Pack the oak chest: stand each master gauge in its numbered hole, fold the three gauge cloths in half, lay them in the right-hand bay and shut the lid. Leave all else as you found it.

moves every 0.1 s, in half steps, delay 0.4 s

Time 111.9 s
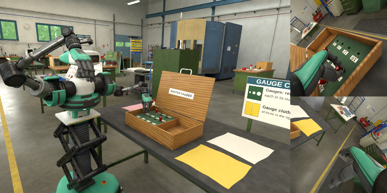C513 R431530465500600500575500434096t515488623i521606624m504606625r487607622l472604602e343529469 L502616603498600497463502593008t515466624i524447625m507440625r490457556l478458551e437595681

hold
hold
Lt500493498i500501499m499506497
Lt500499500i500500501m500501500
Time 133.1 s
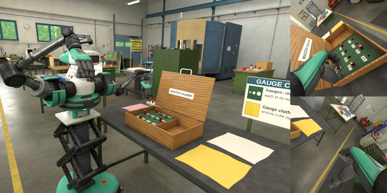C513 R431530465500600500575500434096t515488623i521606624m504606625r487607622l472604602e343529469 L502591618501600499434501575026t515474624i524433625m506432625r490460566l479461559e438593682

L475498595501464502500e447518493
L481502596503464500500e476540478
L491506596503464500500e522564460
L502510594501464502500e553570451
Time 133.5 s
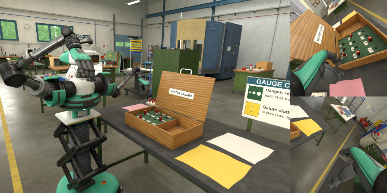C513 R431530465500600500575500434096t515488623i521606624m504606625r487607622l472604602e343529469 L499588638500600499417501556026t515474624i524433625m506432625r490460566l479461559e428597681

L515518595501464502500e552554457
L525522594501466502500e539532469
L534528593501466502500e521516484
L541530592503466500500e504500499
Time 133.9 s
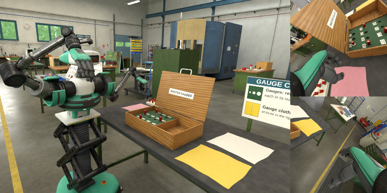C513 R430530465500600500575500434096t515488623i521606624m504606625r487607622l472604602e343529469 L495588655501600500407501536026t515474624i524433625m506432625r490460566l479461559e423606677

L546532591503464500500e482486516
L548532592503464500500e466468531
L548532592503466500500e461456538
L548532592503466498500e481462528
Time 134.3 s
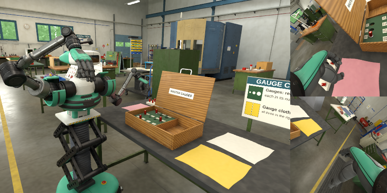C513 R431530465500600500575500434096t515488623i521606624m504606625r487607622l472604602e343529469 L500594676500600499400500509026t515474624i524433625m506432625r490460566l479461559e431614670

L548532592503466498500e505476516
L550532590502464499500e523482510
L550534590502464499500e530482509
L550532590503466498500e535480509
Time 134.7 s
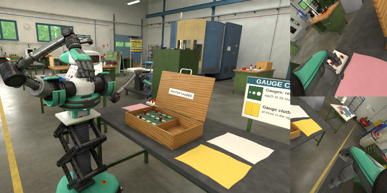C513 R431530465500600500575500434096t515488623i521606624m504606625r487607622l472604602e343529469 L510600695499600499401499485026t515474624i524433625m506432625r490460566l479461559e427608675

L548534592504466499500e539478508
L547534590503466500500e545474506
L543538578503470500500
L535540561503476498500
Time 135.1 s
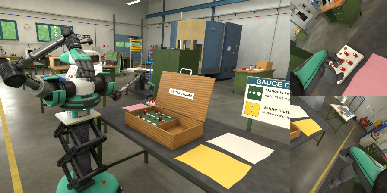C513 R431530465500600500575500434096t515488623i521606624m504606625r487607622l472604602e343529469 L519607713500600498408499461026t515474624i524433625m506432625r490460566l479461559e430603678

L521536537503486498500
L508526514
L503514500
hold
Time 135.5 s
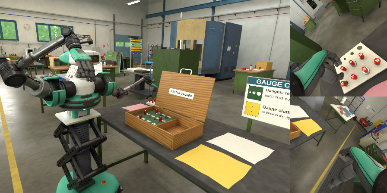C513 R431530465500600500575500434096t515488623i521606624m504606625r487607622l472604602e343529469 L527615730499600499418498442026t515474624i524433625m506432625r490460566l479461559e439598679

hold
hold
hold
hold
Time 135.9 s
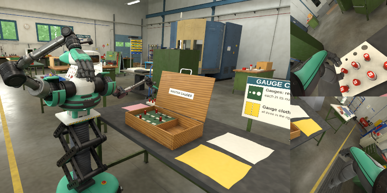C513 R431530465500600500575500434096t515488623i521606624m504606625r487607622l472604602e343529469 L529619733500600500421500439026t515474624i524433625m506432625r490460566l479461559e440598679

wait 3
L500508500
L499518498
L499530498
L499532498
L500530500
L500520500
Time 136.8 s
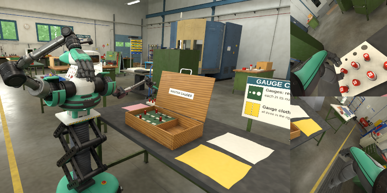C513 R431530465500600500575500434096t515488623i521606624m504606625r487607622l472604602e343529469 L529620733500600500421500439026t515474624i524433625m506432625r490460566l479461559e440598679

L500510500
hold
L500500500
hold
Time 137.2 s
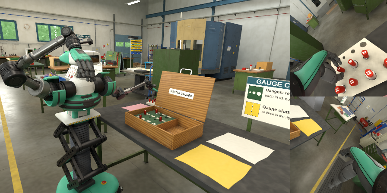C513 R431530465500600500575500434096t515488623i521606624m504606625r487607622l472604602e343529469 L529627733500600500421500439026t515474624i524433625m506432625r490460566l479461559e439600678

Lt500498500i500501500m500502500
Lt500496500i500503500m500504500
Lt500496500
Lt500496500i500503500m500504500
Lt500496500i500503500m500504500
Li500503500m500504500
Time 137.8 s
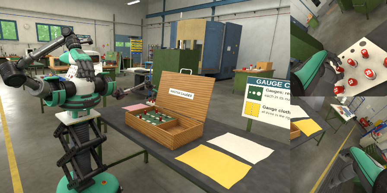C513 R431530465500600500575500434096t515488623i521606624m504606625r487607622l472604602e343529469 L529628733500600500421500439024t515473624i524434625m506434625r490460566l479461559e439601678

Lt500496500i500504500m500504500
Lt500501500i500504500m500499500
Li500504500m500499500
Li500504500
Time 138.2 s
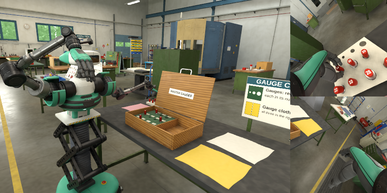C513 R431530465500600500575500434096t515488623i521606624m504606625r487607622l472604602e343529469 L529627733500600500421500439015t515468624i524438625m506439625r490460566l479461559e439601678

Li500504500
Li499505500
Lt501495499i499500500m500501500
Lt501490498i499501499m500503499r500500498l500500498
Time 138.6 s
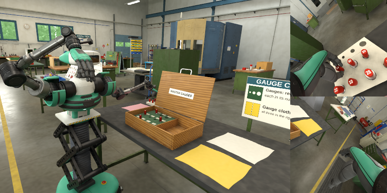C513 R431530465500600500575500434096t515488623i521606624m504606625r487607622l472604602e343529469 L529627733500600500421500439014t515469624i524442625m506439625r490460566l479461559e439601678

Lr500500497l501500497
Li499504498m500503498r500500497
Lt500492498i499506498m500504498r500500497l501499497
Lt501490497m500505498r500500497
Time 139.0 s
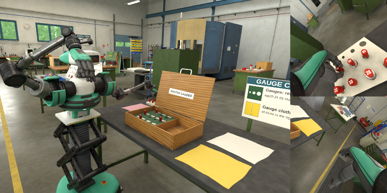C513 R431530465500600500575500434096t515488623i521606624m504606625r487607622l472604602e343529469 L529627733500600500421500439012t515469624i524444626m506439625r490460566l479461559e439601678

Li499506498r500500497l500500498
L500498500t501489497i499506498m500506498r500500497l500500498
L500494500l500500498
L500490500r500499497l500499498
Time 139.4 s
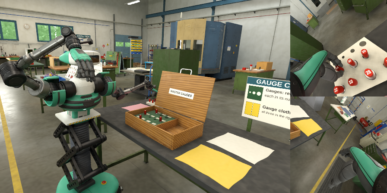C513 R431530465500600500575500434096t515488623i521606624m504606625r487607622l472604602e343529469 L529628733500600500421500439010t515467624i524444625m506440625r490460562l479460556e439601678

L500482500
L500474500
L500462500r499499499l500499499
L499450498t501488497e511488504
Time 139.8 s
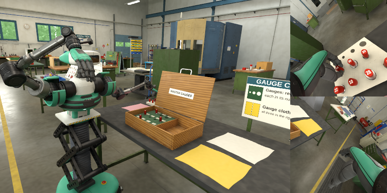C513 R431530465500600500575500434096t515488623i521606624m504606625r487607622l472604602e343529469 L529627733500600500421500439009t515467624i524445625m507440625r490460559l479460553e439601678

L494432489500504500500t501489497r500499499e509486505
L488420474500510500500r500498499e501486507
L473430450501520502500t501487496i498506498m499507497e481500505
L461450427501528502500t501485495i498507497m499508497e466518499
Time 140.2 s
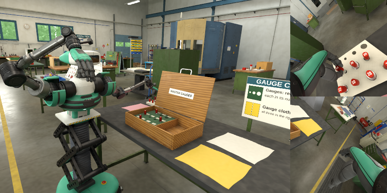C513 R431530465500600500575500434096t515488623i521606624m504606625r487607622l472604602e343529469 L529621733500600500421500439009t515467624i524445625m507440625r490459557l478459552e439599679

L451464411498532501500i498508497e457528493
L450468407498536501500t502484494m500509496e458526492
L452472406498536501500e463524491
L452474406498536501500e469524489
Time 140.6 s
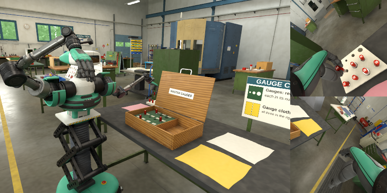C513 R431530465500600500575500434096t515488623i521606624m504606625r487607622l472604602e343529469 L526607725500600501415500447009t515466624i524445625m506440625r490457556l478458551e439597680

L451474404498536501500e473522488
L451474404498538501500e479520489
L452472406497538500500e483516491
L452472406497536500500e497520487
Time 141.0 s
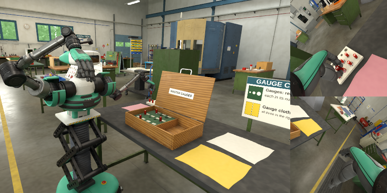C513 R431530465500600500575500434096t515488623i521606624m504606625r487607622l472604602e343529469 L516601707500600501405501469008t515466624i524445625m506440625r490457556l478458551e430602678

L452472406497536502500e517526479
L453474404497538502500e524526479
L461476404498538501500e514512489
L468480403498538501500e496494505
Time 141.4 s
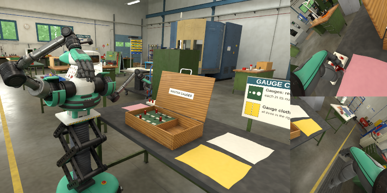C513 R431530465500600500575500434096t515488623i521606624m504606625r487607622l472604602e343529469 L506595688501600501400501494008t515466624i524445625m506440625r490457556l478458551e425607676

L479482402498536501500e479474522
L489486402498536501500e472458532
L502494402498538501500e486456531
L512498402498538501500t501485495e504458528
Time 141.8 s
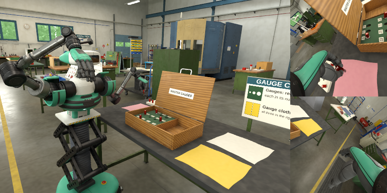C513 R431530465500600500575500434096t515488623i521606624m504606625r487607622l472604602e343529469 L498591671501600501401501516008t515466624i524445625m506440625r490457556l478458551e428611673

L524500400497536500500e521458524
L528504399497536500500e541460516
L529506397497536500500e551470511
L529508394497534500500e562472505
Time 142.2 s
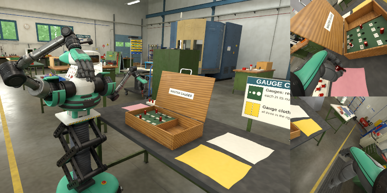C513 R430530465500600500575500434096t515488623i521606624m504606625r487607622l472604602e343529469 L496588649500600501410499544008t515466624i524445625m506440625r490457556l478458551e424604678

L525510392497530500500e564472501
L518512390497528500500e564464501
L511512390497524500500e565462495
L505514389497520500500e565460492
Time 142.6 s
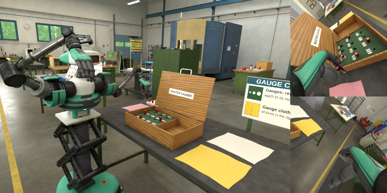C513 R431530465500600500575500434096t515488623i521606624m504606625r487607622l472604602e343529469 L501589628500600501424499565008t515466624i524445625m506440625r490457556l478458551e431596682

L502514389499516498500e569458487
L498518390499516498500
L495516390497514500500
L495516390497514500500
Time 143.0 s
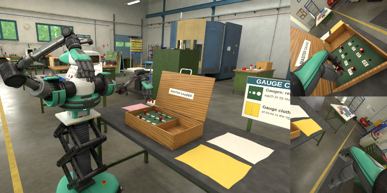C513 R431530465500600500575500434096t515488623i521606624m504606625r487607622l472604602e343529469 L504592607499600501437499578008t515466624i524445625m506440625r490457556l478458551e445589682

L495520392497514500500
L497524398497512500500
L497538418497510500500
L499550443
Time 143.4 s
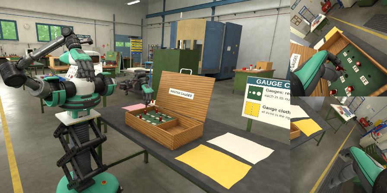C513 R431530465500600500575500434096t515488623i521606624m504606625r487607622l472604602e343529469 L504595585500600501446499584008t515466624i524445625m506440625r490457556l478458551e459579678

L499556473
L501554492
L500542500500500500500
L500528500t499490497i499505498m500507497
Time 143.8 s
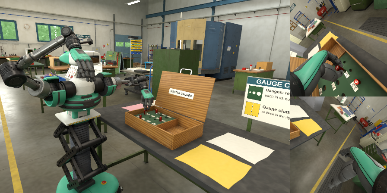C513 R431530465500600500575500434096t515488623i521606624m504606625r487607622l472604602e343529469 L503600568500600501453499588008t515466624i524445625m506440625r490457556l478458551e473568670

hold
L500504500
Li499504499
hold
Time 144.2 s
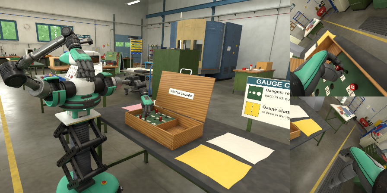C513 R431530465500600500575500434096t515488623i521606624m504606625r487607622l472604602e343529469 L503611564500600500453499588008t515466624i524445625m506440625r490457556l478458551e474567669

hold
hold
hold
hold
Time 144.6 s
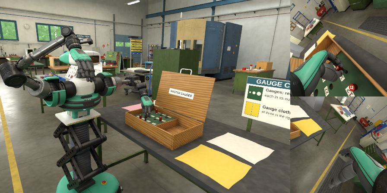C513 R431530465500600500575500434096t515488623i521606624m504606625r487607622l472604602e343529469 L503612564500600500453500588009t514466624i524445625m506440625r490457556l478458551e474567669

hold
L497504502493500498500
L496508505489500496500
L496510505
L498508504496500498500
hold
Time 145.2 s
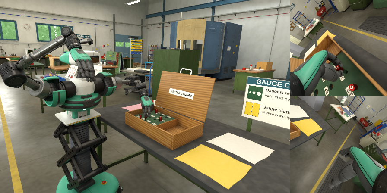C513 R431530465500600500575500434096t515488623i521606624m504606625r487607622l472604602e343529469 L503612564500600500453500588009t514466624i524445625m506440625r490457556l478458551e474567669

Lt501489497
hold
hold
L498500501
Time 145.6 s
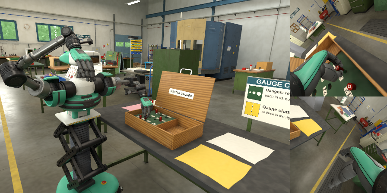C513 R431530465500600500575500434096t515488623i521606624m504606625r487607622l472604602e343529469 L502614565502600495453505588009t514466624i524445625m506440625r490457556l478458551e471569671

L498502501
L498504501
L500506500
L500508500
L500508500
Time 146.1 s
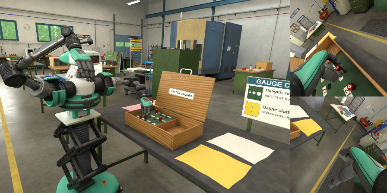C513 R431530465500600500575500434096t515488623i521606624m504606625r487607622l472604602e343529469 L502614565502600495453505588009t515467624i524445625m506440625r490457556l478458551e471569672

hold
hold
hold
L500506500
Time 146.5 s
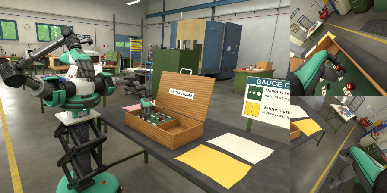C513 R431530465500600500575500434096t515488623i521606624m504606625r487607622l472604602e343529469 L502616565502600495453505588009t515467624i524445625m506440625r490457556l478458551e471570672

L500512500
L500514500
L500512500
hold
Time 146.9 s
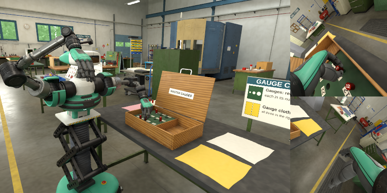C513 R431530465500600500575500434096t515488623i521606624m504606625r487607622l472604602e343529469 L502616565502600495453505588009t515467624i524445625m506440625r490457556l478458551e471570672

hold
hold
Lt501494498i499502499m500504498
Lt500499500i500501500m500501500
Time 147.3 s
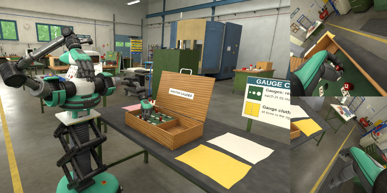C513 R431530465500600500575500434096t515488623i521606624m504606625r487607622l472604602e343529469 L502619565502600495453505588009t515467624i524445625m506440625r490457556l478458551e471570672

Lt500501500i500499500m500499500
Lt500502500i500498500m500498500
Lt500502500i500497500m500498500
Lt500503500i500497500m500497500
Lt500506500i500490500m500494500r500502504l501502502
